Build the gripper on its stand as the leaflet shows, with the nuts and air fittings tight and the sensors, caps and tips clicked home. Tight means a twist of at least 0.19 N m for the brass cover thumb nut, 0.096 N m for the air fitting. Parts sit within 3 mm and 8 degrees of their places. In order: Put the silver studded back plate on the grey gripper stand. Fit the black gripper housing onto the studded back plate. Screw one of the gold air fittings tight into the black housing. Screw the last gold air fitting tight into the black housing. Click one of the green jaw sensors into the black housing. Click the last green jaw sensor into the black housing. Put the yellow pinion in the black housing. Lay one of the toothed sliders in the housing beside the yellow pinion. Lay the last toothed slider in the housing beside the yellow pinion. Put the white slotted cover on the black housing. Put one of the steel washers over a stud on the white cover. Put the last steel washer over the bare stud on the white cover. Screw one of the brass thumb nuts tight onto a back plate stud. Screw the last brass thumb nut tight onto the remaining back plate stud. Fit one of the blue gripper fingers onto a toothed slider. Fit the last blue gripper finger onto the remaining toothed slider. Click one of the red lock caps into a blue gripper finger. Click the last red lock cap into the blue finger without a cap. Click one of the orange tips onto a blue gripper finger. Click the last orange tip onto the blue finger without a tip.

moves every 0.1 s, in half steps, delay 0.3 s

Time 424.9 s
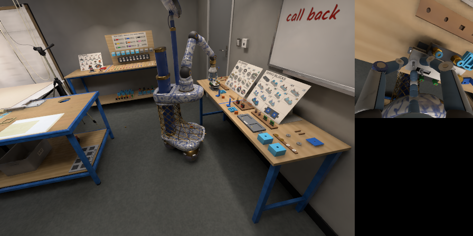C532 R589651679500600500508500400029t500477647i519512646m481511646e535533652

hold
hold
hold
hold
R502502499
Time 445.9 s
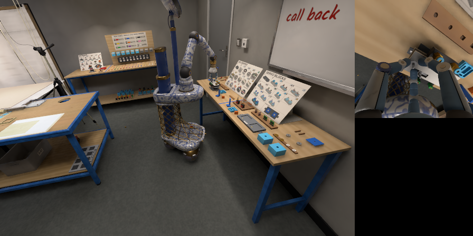C532 R589652679500600500520500402019t500483647i516509647m485509647e536533652

Rt500506497i494496496m508495496
Ri495497498m506496498
Rt500505499i495497498m506496497
Ri495497498m507496496
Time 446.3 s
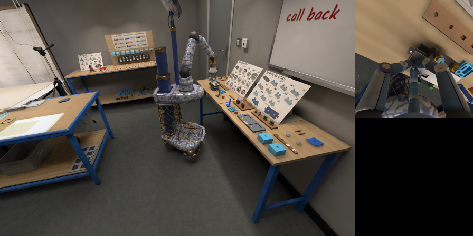C532 R589653679500600500519500402007t500488644i509506644m491506644e536534652

Rt500505498i494497497m508495495
Rt500506497i493496497m509494495
Rt500505498i496497498m507495496
Rt500503499i497498499m506496497
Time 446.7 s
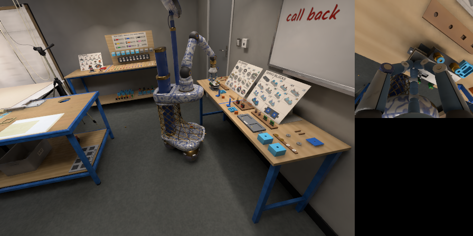C532 R589652679500600500519500402003t500490645i507504643m492505645e536533652

R500500500t500502499i499499499m504497498
Rt500501500i500501500m503498499
R500500500500502500500t500499500i502501501m501499500
R500500500500518500500
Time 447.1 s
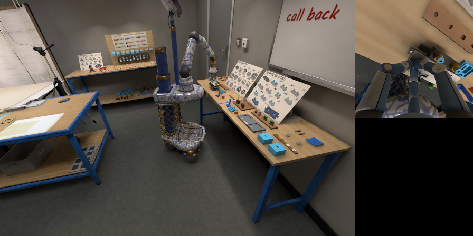C532 R589652679500600500519500402003t500490645i507504644m491505645e536533652

R500500500500536500500m500499500
R500500500501548502500t500501500
R500502500501552502500
R500502500500548500500
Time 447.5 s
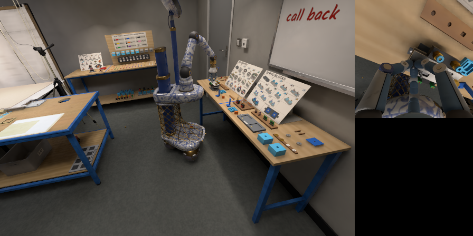C532 R589652679500600500509500400005t500489645i508505645m491505645e536533652

R500500500500538500500
R500502500500520500500t500500501i501501501m501500500
Rt500499501m500500499
Ri502501501m499500500
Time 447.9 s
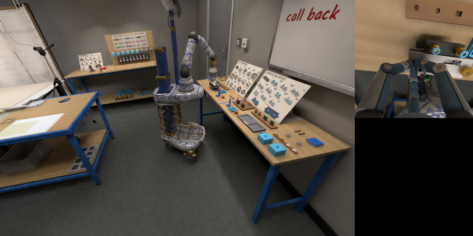C532 R589652679500600500473500404005t500490645i509505645m491505646e534534654

hold
Rt500499500
Rt500498500i502502502m499501501
R499500498500502500500
R499500498500514500500
R500502500500528500500i503502502
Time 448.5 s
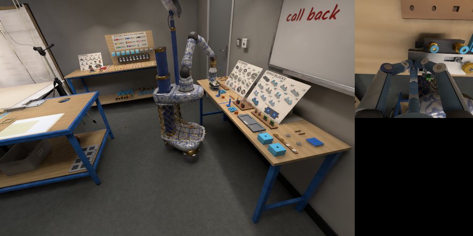C532 R589652679500600500468500405006t500489646i509505644m490505646e534534654

R500502500498540501500
R498502501499544503500m499500500
R500502500501540502500
R500502500500530500500m498500501
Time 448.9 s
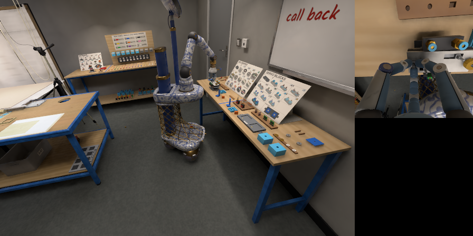C532 R589652679500600500457500410009t500487646i510506646m490507646e533534655

R498502501500516500500i501502501m499500501
hold
hold
Ri501503501
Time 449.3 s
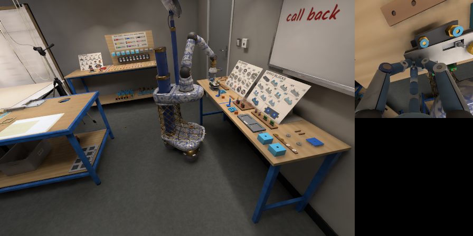C532 R589652679500600500433500426009t500487646i511505646m489507646e532535657

R500502500500502500500
R500502500500514500500m498500500e492504510
R500502500500526500500
R498502501500530500500
R497502499500526500500
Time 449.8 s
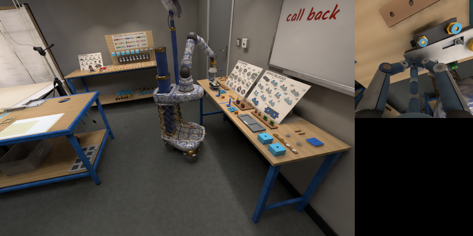C532 R589652679500600500431500428009t500487646i511506646m490506646e532535657

R497502499500516500500
Rm501500500
Ri500504501
Ri500504502
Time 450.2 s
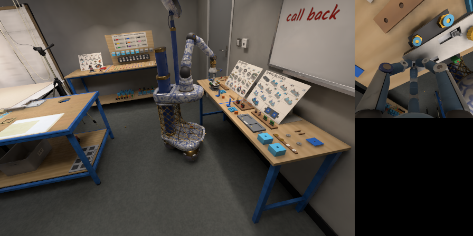C532 R589652679501600500418501443010t500487646i512505646m488506646e530536659

R500502500
hold
Rt500496500i505505501m496502500
R498500501t500492500i509507501m493504500
Rt500497500i507506501m497502500
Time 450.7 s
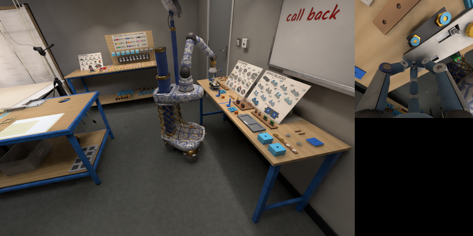C532 R589652679501600500416501446009t500487646i511507647m489506646e530536659

R499498498t500494500i511507501m495503500
Ri509505501
Ri508504500
R500496500
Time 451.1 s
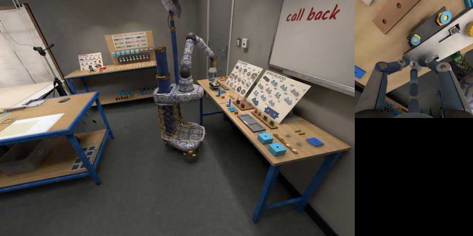C532 R589652679501600500416501445021t500482646i516511647m484509646e530536659

R500478500500498500500i502500500
R500460500500490500500t500495501i501499500m495503501
R500452500500462500500t500495500i500498499
R502454499500432500500t500496500i499499499
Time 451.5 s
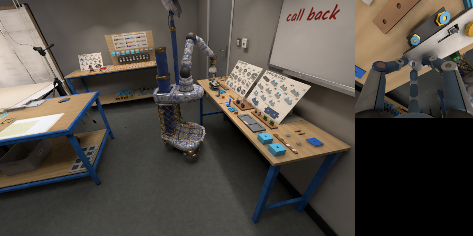C532 R589651679501600500416500445033t500478646i524516647m481511646e530536659

R502468499500412500500i499499500m498501500
R500484500499404498500
R500490500499402498500
R499490498500400500500
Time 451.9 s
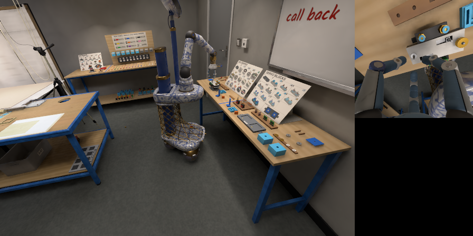C532 R589641679500600500442501419039t500473646i524514646m477513647e528531653

R501492497500400500500
R502490499501400497500
R500490500501400497500
R500490500500400500500
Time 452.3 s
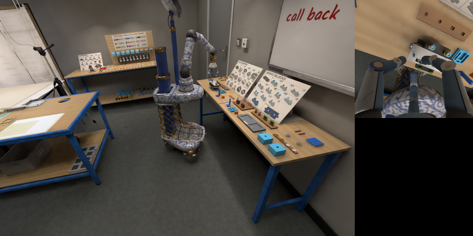C532 R589639679500600500514500401039t500473646i524514647m477513647e530529647

R500490500500400500500
R500492500500400500500
R500492500500400500500
R500490500499400498500
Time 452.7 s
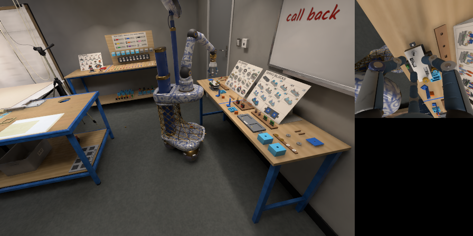C532 R589637679500600500579500439039t500473646i524514647m477513647e532528643

R499490498499400498500
R500492500500400500500
R500492500500400500500
R500490500500400500500
